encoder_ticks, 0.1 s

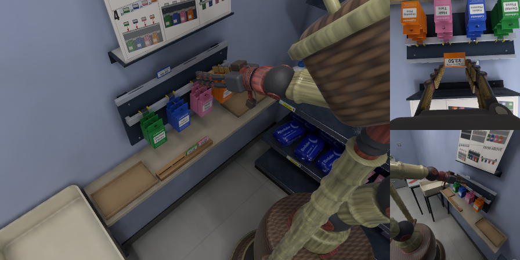R joints -29 -24 1 131 -34 8 36, 494 237 394, 83 38 -42, -41 91 1, 59. Torso joints 22. Base. Camera -162 465 935, 62 -16 -77, -29 -96 -3
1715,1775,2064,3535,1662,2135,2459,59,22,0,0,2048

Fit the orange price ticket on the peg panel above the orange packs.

1760,1815,2002,3549,1976,2122,2129,51,22,0,0,2048
